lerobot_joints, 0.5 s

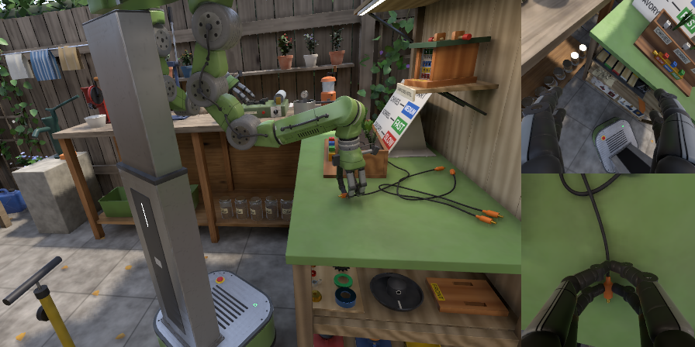R joints 61 -20 45 81 137 126 -159, 265 -519 27, 7 -6 -100, -59 -81 1, 0, tips 19 -1 146, 18 8 148, -18 12 145, -18 -12 145. L joints 21 -3 50 81 94 -143 126, 551 221 228, 37 -46 -80, -39 -86 32, 126, tips 18 74 147, 18 -74 147, -18 -74 147, -18 74 147. Torso joints 801. Base. Camera -488 -891 451, 65 66 -38, 68 -72 -9
{"right_j1.pos": 61.4, "right_j2.pos": -20.1, "right_j3.pos": 44.6, "right_j4.pos": 81.2, "right_j5.pos": 137.5, "right_j6.pos": 125.7, "right_j7.pos": -159.1, "right_grip.pos": 0, "right_thumb_x.pos": 19.2, "right_thumb_y.pos": -1.0, "right_thumb_z.pos": 146.1, "right_index_x.pos": 18.4, "right_index_y.pos": 7.5, "right_index_z.pos": 147.9, "right_middle_x.pos": -18.4, "right_middle_y.pos": 11.6, "right_middle_z.pos": 145.3, "right_ring_x.pos": -18.4, "right_ring_y.pos": -12.1, "right_ring_z.pos": 145.3, "left_j1.pos": 20.7, "left_j2.pos": -3.0, "left_j3.pos": 50.3, "left_j4.pos": 80.8, "left_j5.pos": 93.8, "left_j6.pos": -143.5, "left_j7.pos": 126.2, "left_grip.pos": 100, "left_thumb_x.pos": 18.4, "left_thumb_y.pos": 74.0, "left_thumb_z.pos": 146.6, "left_index_x.pos": 18.4, "left_index_y.pos": -74.1, "left_index_z.pos": 146.5, "left_middle_x.pos": -18.4, "left_middle_y.pos": -74.1, "left_middle_z.pos": 146.5, "left_ring_x.pos": -18.4, "left_ring_y.pos": 74.1, "left_ring_z.pos": 146.5, "t1.pos": 800.8, "forward.pos": 0.0, "left.pos": 0.0, "turn_left.pos": 0.0}

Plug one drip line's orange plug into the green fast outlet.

{"right_j1.pos": 68.7, "right_j2.pos": -24.1, "right_j3.pos": 47.4, "right_j4.pos": 84.6, "right_j5.pos": 130.4, "right_j6.pos": 123.7, "right_j7.pos": -162.8, "right_grip.pos": 0, "right_thumb_x.pos": 18.8, "right_thumb_y.pos": 28.8, "right_thumb_z.pos": 124.0, "right_index_x.pos": 18.4, "right_index_y.pos": -37.5, "right_index_z.pos": 111.6, "right_middle_x.pos": -18.4, "right_middle_y.pos": -29.5, "right_middle_z.pos": 116.7, "right_ring_x.pos": -18.4, "right_ring_y.pos": 29.0, "right_ring_z.pos": 116.6, "left_j1.pos": 20.7, "left_j2.pos": -3.0, "left_j3.pos": 50.2, "left_j4.pos": 80.9, "left_j5.pos": 93.7, "left_j6.pos": -143.4, "left_j7.pos": 126.1, "left_grip.pos": 100, "left_thumb_x.pos": 18.4, "left_thumb_y.pos": 74.0, "left_thumb_z.pos": 146.6, "left_index_x.pos": 18.4, "left_index_y.pos": -74.1, "left_index_z.pos": 146.5, "left_middle_x.pos": -18.4, "left_middle_y.pos": -74.1, "left_middle_z.pos": 146.5, "left_ring_x.pos": -18.4, "left_ring_y.pos": 74.1, "left_ring_z.pos": 146.5, "t1.pos": 801.0, "forward.pos": -0.1, "left.pos": 0.0, "turn_left.pos": 0.0}
